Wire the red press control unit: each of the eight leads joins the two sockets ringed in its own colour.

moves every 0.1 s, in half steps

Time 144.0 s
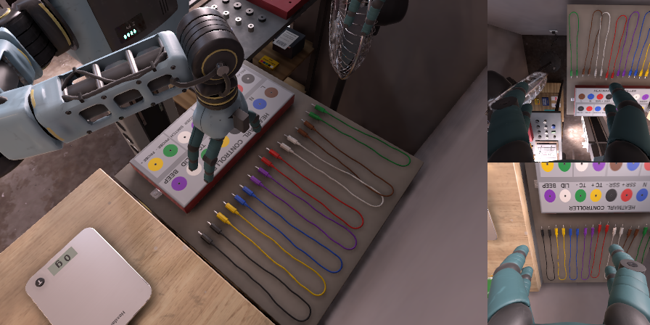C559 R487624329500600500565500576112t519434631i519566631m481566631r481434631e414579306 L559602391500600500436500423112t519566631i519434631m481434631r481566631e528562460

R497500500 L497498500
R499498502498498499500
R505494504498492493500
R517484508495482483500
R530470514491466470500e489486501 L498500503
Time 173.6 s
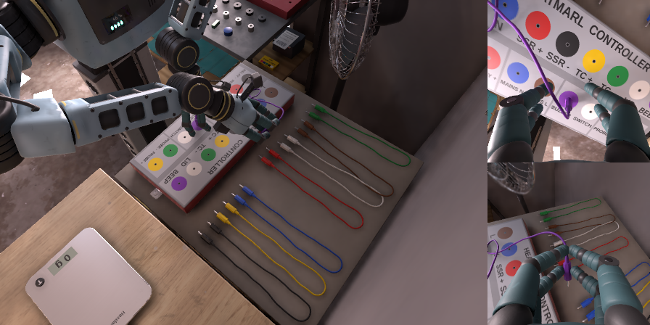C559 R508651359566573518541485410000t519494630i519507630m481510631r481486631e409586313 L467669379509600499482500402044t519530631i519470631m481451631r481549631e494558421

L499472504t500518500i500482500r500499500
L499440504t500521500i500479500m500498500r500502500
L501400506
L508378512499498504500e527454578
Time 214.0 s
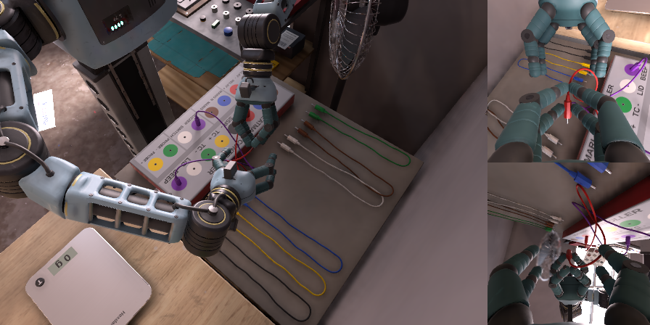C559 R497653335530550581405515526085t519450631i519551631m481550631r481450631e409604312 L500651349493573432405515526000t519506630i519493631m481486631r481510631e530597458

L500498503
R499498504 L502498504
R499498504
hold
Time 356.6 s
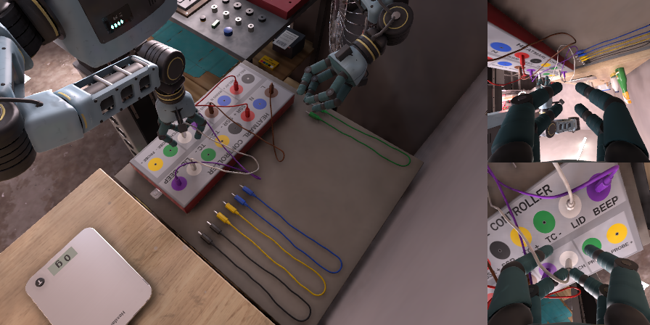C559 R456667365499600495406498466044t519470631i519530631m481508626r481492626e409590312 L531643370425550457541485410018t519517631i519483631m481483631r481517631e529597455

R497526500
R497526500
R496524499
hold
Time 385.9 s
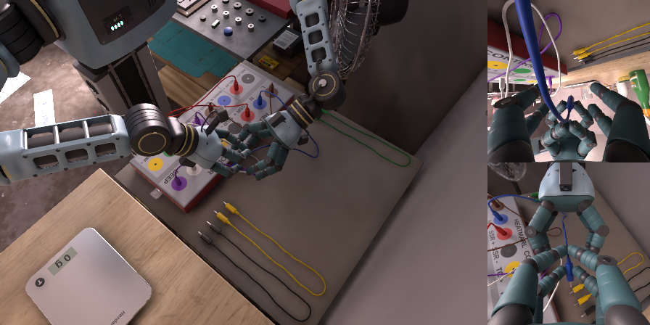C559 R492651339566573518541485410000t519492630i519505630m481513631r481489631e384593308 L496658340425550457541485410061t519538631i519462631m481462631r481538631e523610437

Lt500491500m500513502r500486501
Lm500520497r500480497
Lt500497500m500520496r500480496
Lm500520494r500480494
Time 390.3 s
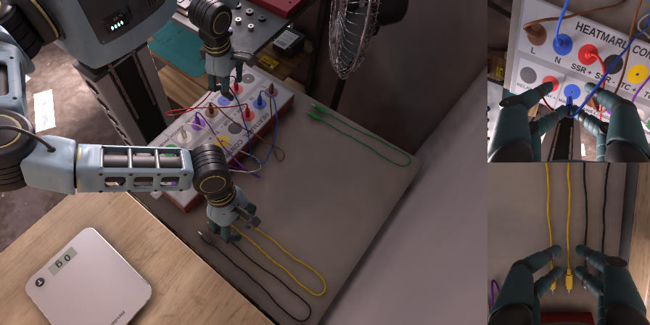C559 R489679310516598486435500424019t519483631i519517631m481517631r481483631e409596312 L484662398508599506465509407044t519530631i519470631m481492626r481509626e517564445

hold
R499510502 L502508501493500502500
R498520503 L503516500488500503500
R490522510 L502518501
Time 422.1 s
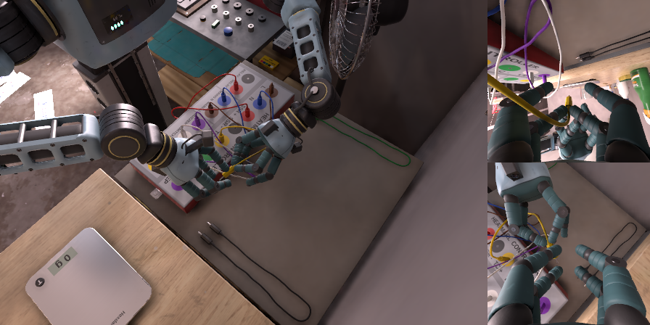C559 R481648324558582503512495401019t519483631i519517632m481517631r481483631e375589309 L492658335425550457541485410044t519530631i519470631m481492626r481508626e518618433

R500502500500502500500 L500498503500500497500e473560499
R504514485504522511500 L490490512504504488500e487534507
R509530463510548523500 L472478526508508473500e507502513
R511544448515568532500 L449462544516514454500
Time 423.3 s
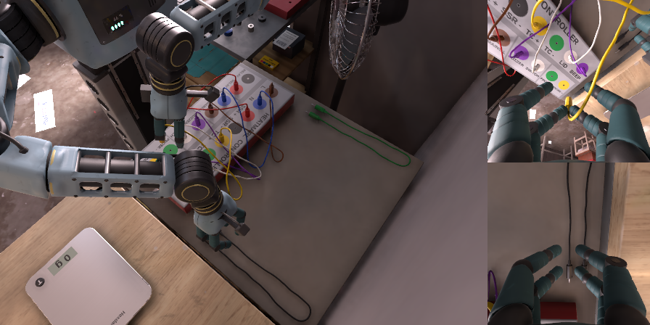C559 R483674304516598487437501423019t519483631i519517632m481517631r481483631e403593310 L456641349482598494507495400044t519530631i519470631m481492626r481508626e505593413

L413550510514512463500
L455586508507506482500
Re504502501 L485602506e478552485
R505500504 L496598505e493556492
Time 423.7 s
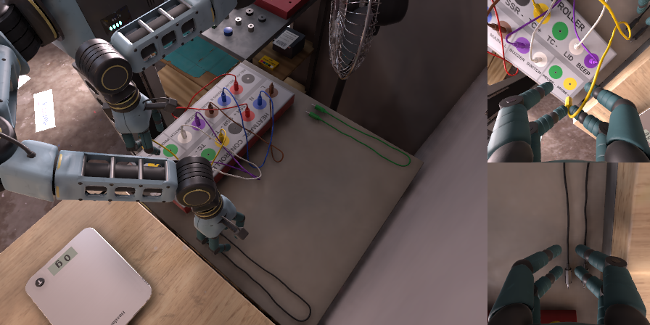C559 R483679304516598487436500424019t519483631i519517632m481517631r481483631e404595310 L442649350504600503500503400044t519530631i519470631m481492626r481508626e492594405

Re500502500 L499582504498500499500e497550498
L498554503e499530502
hold
hold
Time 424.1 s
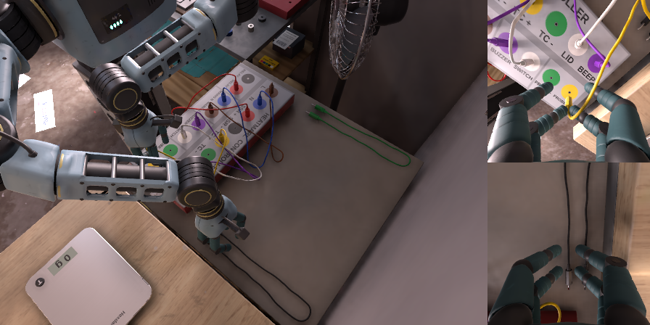C559 R483679304516598487436500423019t519483631i519517632m481517631r481483631e404594310 L442662350504600503500503400044t519530631i519470631m481492626r481508626e491600405

hold
hold
hold
R498500503e496514499 Le500510500
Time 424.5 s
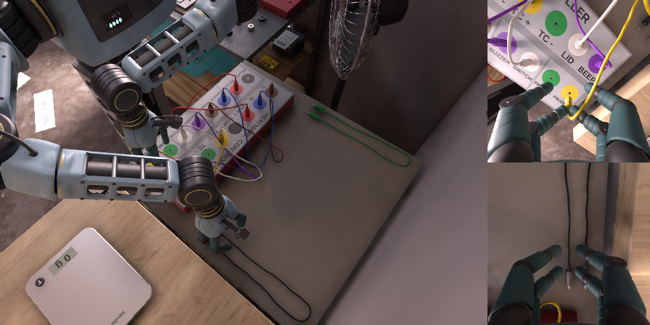C559 R483679304516598487436500423019t519483631i519517632m481517631r481483631e404594310 L442663350504600503500503400044t519530631i519470631m481492626r481508626e491600405

R495510506e500512500 L498506503498500499500
R491520511500498500500e496516499 L500512503498500496500
R485520519 L500514503
R477514525 L500514503497500498500
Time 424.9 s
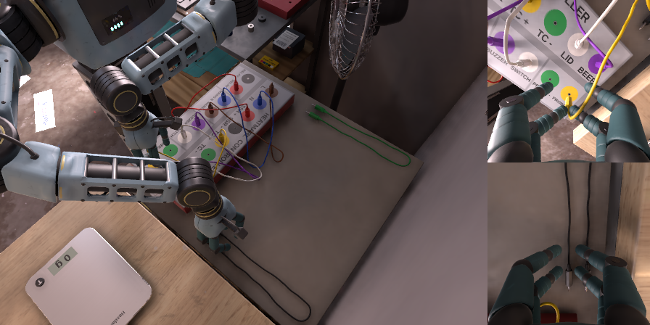C559 R482681305516598487436500423019t519483631i519517632m481517631r481483631e404596310 L442664350505600502500502400044t519530631i519470631m481492626r481508626e491602405

R478510521 L500512503
R486510514 L500510503
R494508508
hold
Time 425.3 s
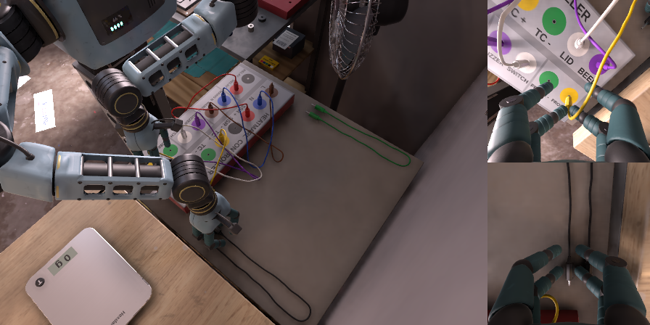C559 R479683308516598487436500423019t519483631i519517632m481517631r481483631e402596310 L442666350506600501500501400044t519530631i519470631m481492626r481508626e491603405

R498506503
hold
hold
R499508502t500506500i500494500m500496501r500504501 L499506502
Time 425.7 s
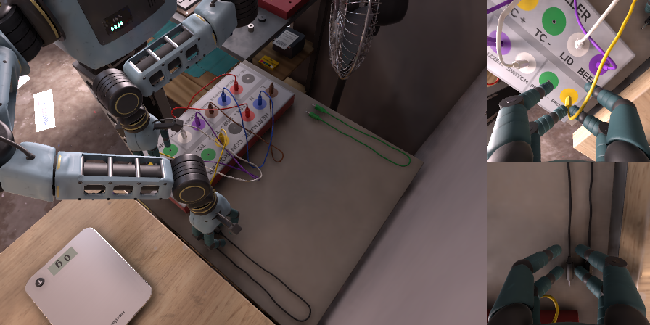C559 R479683308516598487436500423019t519483631i519517632m481517631r481484631e402596310 L442666350506600501500501400044t519530631i519470631m481492626r481508626e491603405

L499514502
Rt500506499i500494499r500504500 L500520503
Rt500506500i500494500m500494500r500506500 L500524503
Rt500505500i500494500m500494500r500507500 L502524501
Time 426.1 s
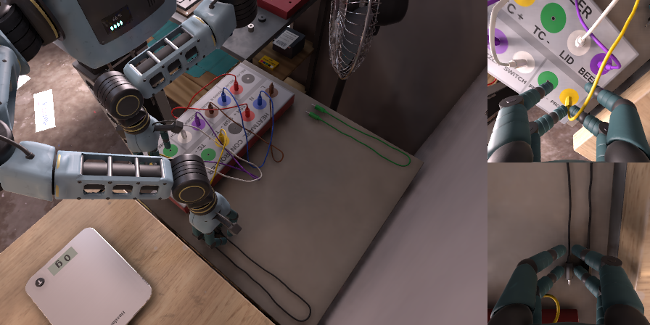C559 R479683308516598487436500423005t519490631i519511631m481515632r481486631e402596310 L442668350506600501500501400044t519530631i519470631m481492626r481508626e491604405

Rt500505500i500495500m500494500r500506500 L502526501
Rt500505500i500494500m500493500r500506500
Rt500505500i500494500m500495499r500501499
Rt500506500i500493499m500497499r500501499
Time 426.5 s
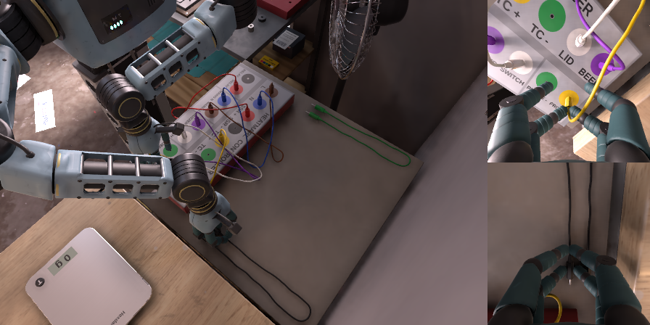C559 R479683308515598487436500423000t519494632i519507633m481515633r481489632e402596310 L442670350505600501500501400044t519530631i519470631m481492625r481508625e491605405

Rt500504498i500494497m500492497r500507497
Rt500508496i500488494m500486495r500514495
Rt500511493i500482490m500480492r500519492
R499502504t500513493i500480489m500478491r500520491
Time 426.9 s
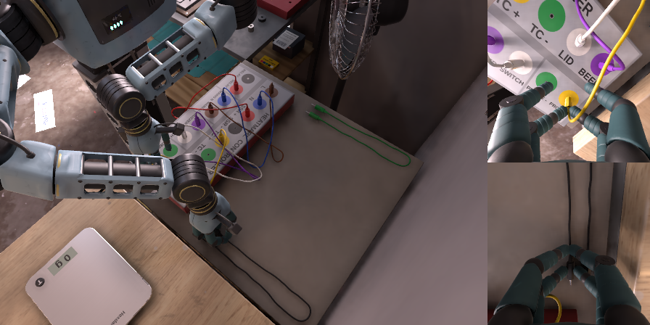C559 R479683308515598487437499423000t519495632i519506632m481515632r481492631e402596310 L442670350505600501500501400044t519530631i519470631m481492624r481508625e491605405

R500492503
R506476499t500512494
R512454494500498497500
R518430499496486492500
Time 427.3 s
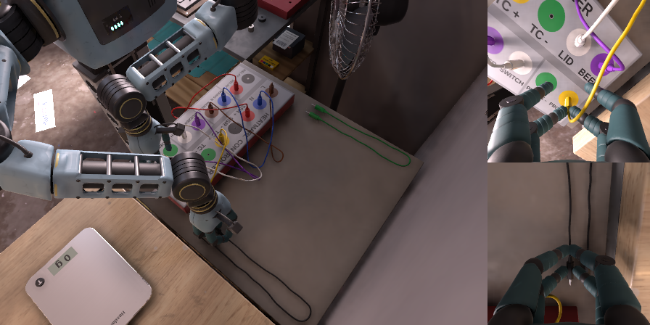C559 R480681308516598487436500423000t519496631i519506632m481513632r481491632e401595310 L442670350505600501500501400044t519530631i519470631m481492624r481508625e491605405

R521416512493468484500
R519418528489450476500
R513428544488436470500
R509440553486428466500e435488494
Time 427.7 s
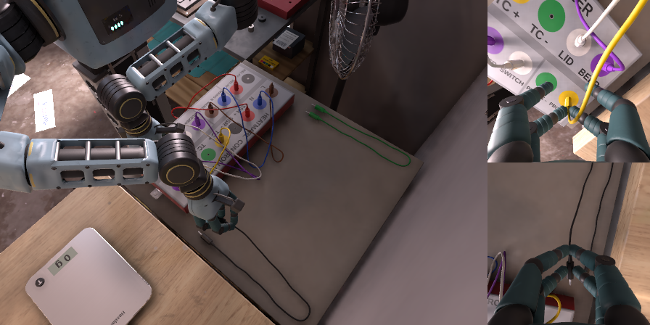C559 R483667311530594487457502410000t519496631i519506632m481513632r481491632e395591309 L442670350505600501500501400044t519530631i519470631m481492624r481508625e491605405

R507448559485426465500e434492496
R502456561485426465500
R501458560485426465500
R498460560486424466500
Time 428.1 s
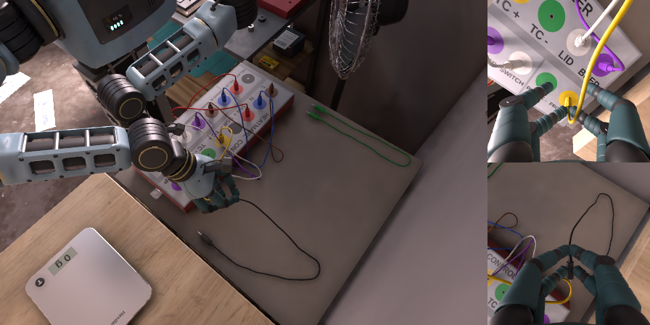C559 R484660319550587495493499400000t519496631i519506632m481513632r481491632e384590308 L442670350505600501500501400044t519530631i519470631m481492624r481508625e491604405

R498462557486426466500
R497466552488434470500
R497474539490446474500
R498482524495466483500t500511494i500481490
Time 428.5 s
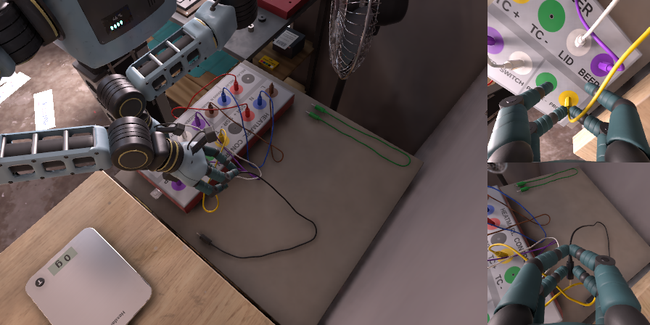C559 R484653329564575514535487407000t519496631i519506632m481513632r481491632e376592309 L442670350505600501500501400044t519530631i519470631m481492624r481508625e491604405

Rt500505497i500490495m500488496r500510496
R501498506500494497500t500503498i500494496m500491497r500508497
R500500503t500503498i500494497
Rm500490497
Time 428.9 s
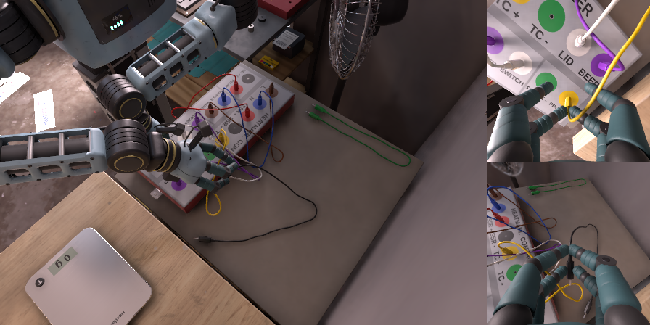C559 R484651331566573518541485410000t519495631i519507632m481514632r481491632e375593309 L442670350505600501500501400044t519530631i519470631m481492624r481508625e491604405

Ri500494497
Rt500503499
hold
hold
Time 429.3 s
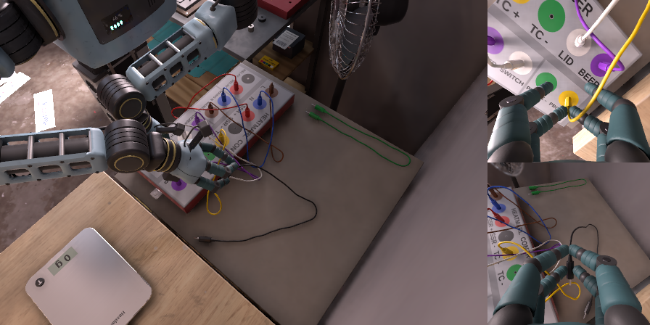C559 R484651331566573518541485410000t519494631i519507631m481514633r481491632e375593309 L442670350505600501500501400044t519530631i519470631m481492624r481508625e491604405

hold
Rt500503498i500495497
hold
L500508503
Rt500502499i500495498 L500502503
L500496503
L499494504
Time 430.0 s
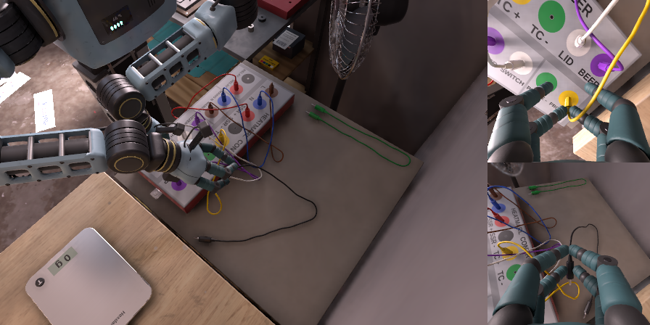C559 R484652331566573518541485410000t519494630i519507631m481514633r481491632e375593309 L442669350505600501500501400044t519530631i519470631m481492625r481508625e491604405

hold
Rt500502499 L499496504
hold
Ri500496498
Rt500502499
hold
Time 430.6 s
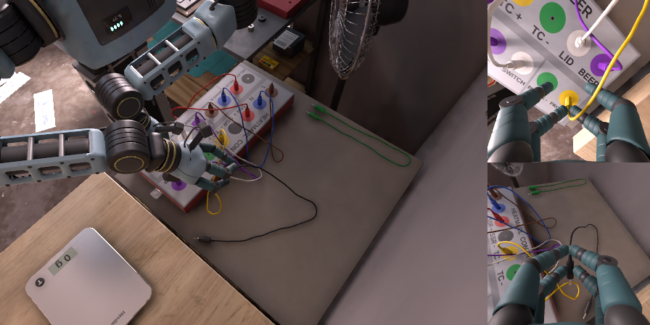C559 R484651331566573518541485410000t519494630i519507631m481514633r481491632e375593309 L442669350506600501500501400044t519530631i519470631m481492625r481509626e491604405

Lm500489500r500511500
Lm500487502r500513502
Lm500482505r500519505
Lm500480504r500520504
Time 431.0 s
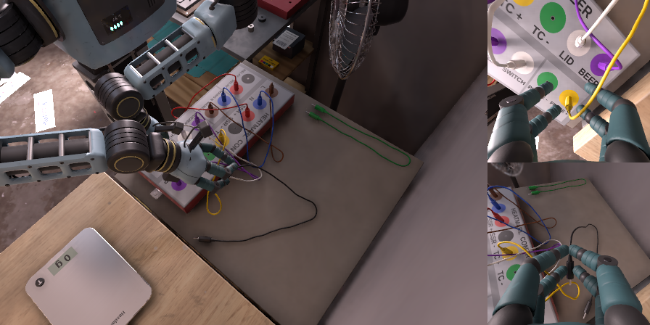C559 R484651331566573518541485410000t519494630i519507631m481514633r481491632e375593309 L442669350506600501500501400044t519530631i519470631m481478628r481523629e491604405

Lm500480503r500520503
Lm500479501r500521501
Lm500483501r500517501
Lm500488501
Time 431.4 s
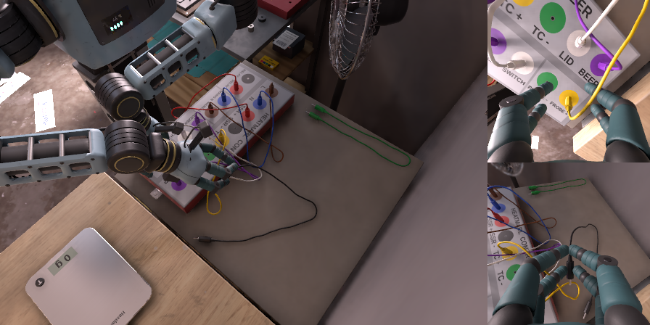C559 R484652331566573518541485410000t519494630i519507631m481514633r481491632e375593309 L442669350506600501500501400044t519530631i519470631m481458631r481543631e491604405

hold
Rt500501499
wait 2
L500468503t500518500i500482500m500501500
L500432503t500521500i500479500m500498500r500502500
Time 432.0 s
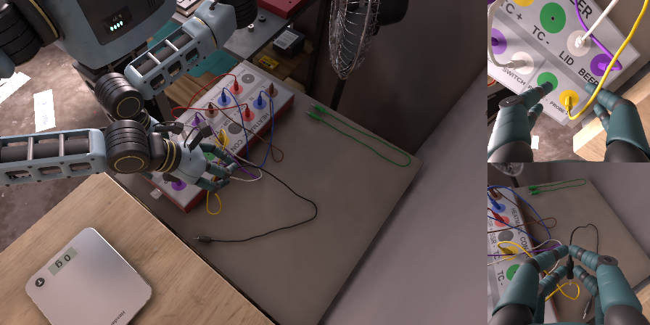C559 R484652331566573518541485410000t519493630i519506631m481514633r481491632e375593309 L442668350506600501500501400051t519534632i519467632m481451631r481548631e491603405

L500386503
L504362508i500491499r500502500
L523364532498498509500
L551384561495496519500
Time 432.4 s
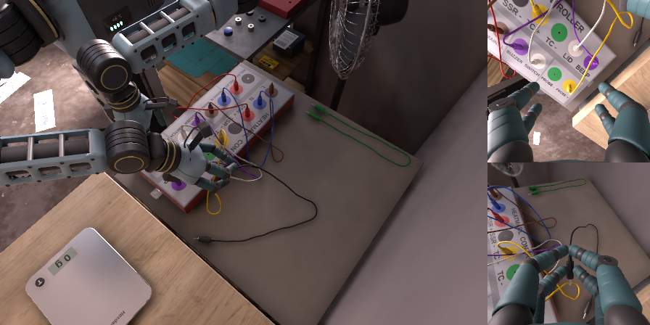C559 R484652331566573518541485410000t519493630i519506631m481514633r481491632e375593309 L443648351505600500500500400085t519551631i519450631m481450631r481550631e494594406

L583424592489490532500
L610462606486488543500
L635494587481484556500
L651510549479480565500
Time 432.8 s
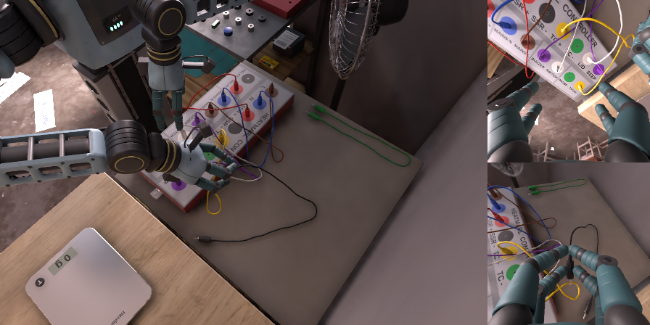C559 R484652331566573518541485410000t519493630i519506631m481514633r481491632e375593309 L456638363487599493505494400085t519551631i519449631m481450631r481550631e517597426

Rt500502499 L653522497478478572500
L651528455477478571500
L644534423476478568500
L635536405476478565500
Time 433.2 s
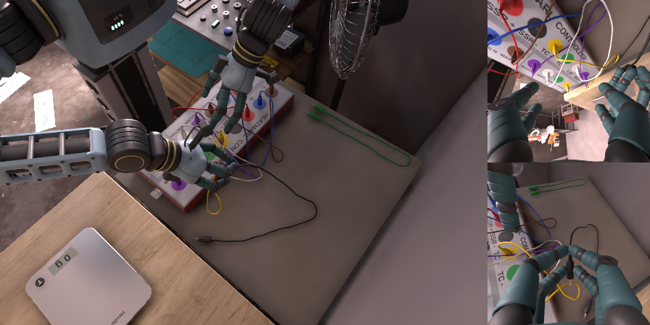C559 R484651331566573518541485410000t519493630i519506631m481514633r481491632e375593309 L480641362451584478521486403085t519551631i519449631m481450631r481550631e526612447

L622540393476478565500
L603546388477480561500
L550552402481484546500
L499550425489488527500
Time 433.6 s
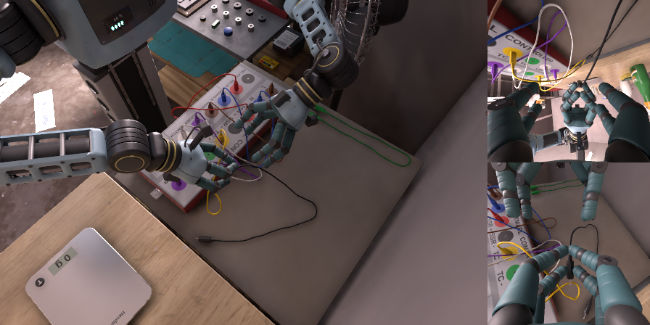C559 R485652331566573518541485410000t519493630i519506631m481514633r481491632e375593309 L500648342426555460538485409086t519551631i519449631m481450631r481550631e520621438

L474536456
hold
hold
hold
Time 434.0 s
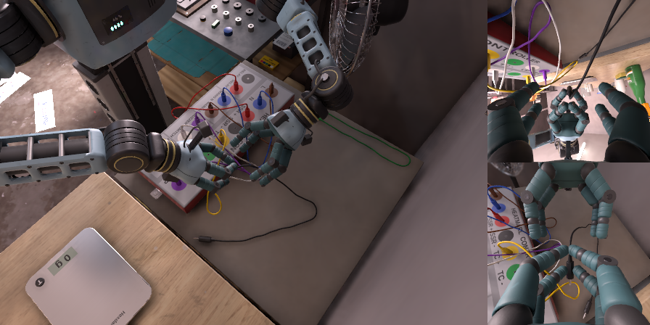C559 R484651331566573518541485410000t519493630i519506631m481514633r481491632e374593309 L497653337425550457541485410086t519551631i519449631m481450631r481550631e516624434

hold
hold
hold
L479514491t500495500i500506500m500505500r500495500
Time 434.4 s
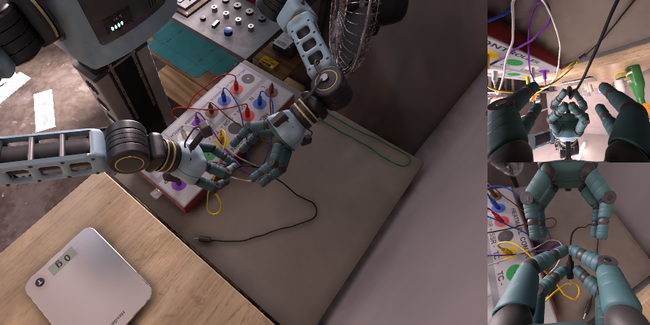C559 R484652331566573518541485410000t519493630i519506631m481514633r481491632e375593309 L497653336425550457542485410086t519551631i519449631m481450631r481550631e516624434

L461528479t500489500i500512500m500511500r500489500
L454534474t500499500i500502500m500501500r500499500
L461528479t500490500i500517500m500516500r500484500
L478516490t500496500i500504500m500504500r500496500
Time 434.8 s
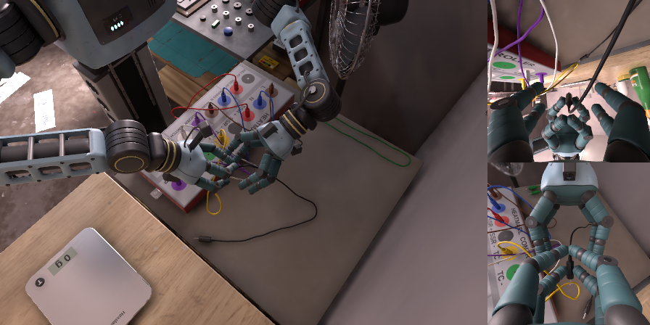C559 R484652331566573518541485410000t519493630i519506631m481514633r481491632e375593309 L491657332425550457541485410070t519544631i519458631m481457632r481543632e513626431

Li500503500
Lt500490499i500513498m500514498r500486498
Lt500499500i500499500m500500499r500501500
hold
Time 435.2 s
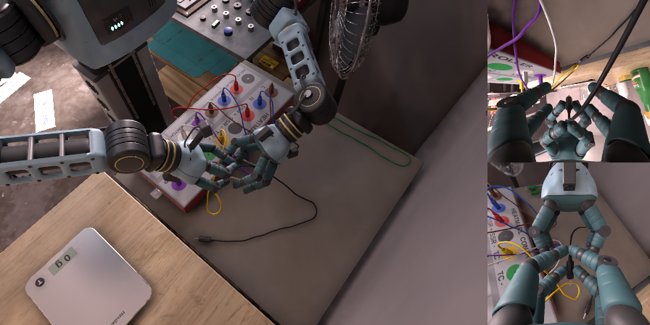C559 R484652331566573518541485410000t519493630i519506631m481514633r481491632e375593309 L490658332425550457541485410051t519535631i519468631m481468631r481532631e513626430

Lm500493500
hold
Lt500492500i500507500m500509501r500492500
Li500508500m500512502r500486501
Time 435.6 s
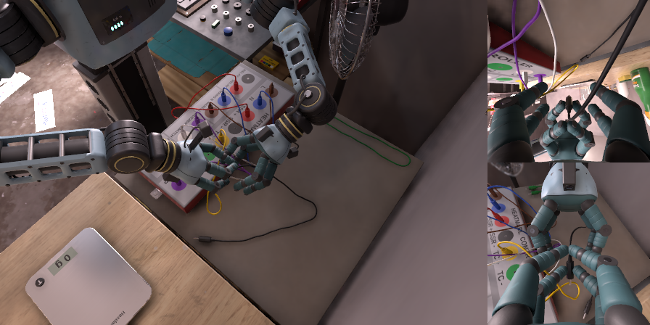C559 R484652331566573518541485410000t519493630i519506631m481514633r481491632e375593309 L490658332425550457542485410058t519537631i519463631m481463631r481538632e513626430

Lm500520497r500479497
Lm500520496r500480496
Lm500520495r500480495
Lm500519493r500481493
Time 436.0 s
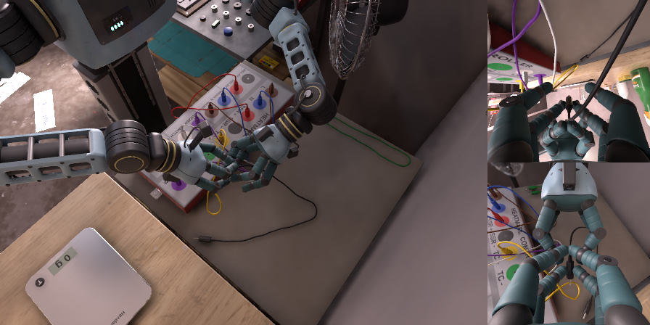C559 R484652331566573518541485410000t519493630i519506631m481514633r481491632e375593309 L490658332425550457542485410045t519530631i519470631m481485629r481515629e513626430

Lm500518492r500482492
Lm500517490r500482490
Lm500517490
hold
hold
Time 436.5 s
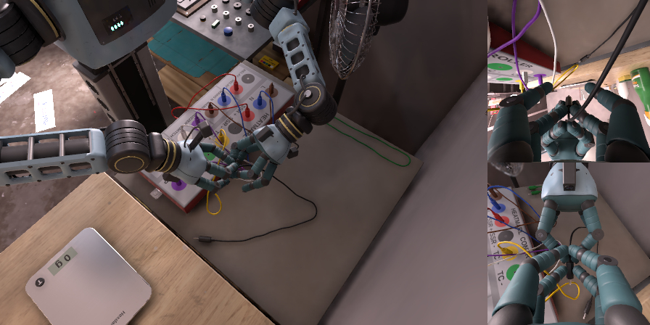C559 R484652331566573518541485410000t519493630i519506631m481514633r481491632e375593309 L490658332425550457542485410045t519530631i519470631m481492626r481509627e513626430

R489488501t500501500i500498499m500491497r500507497
R477476497t500494501i500505500m500496498r500501498
R462462490498498503500t500487501i500513501m500501498r500495499
R454458481495494509500t500487501i500514501m500506500r500490500 L500496510498502499500
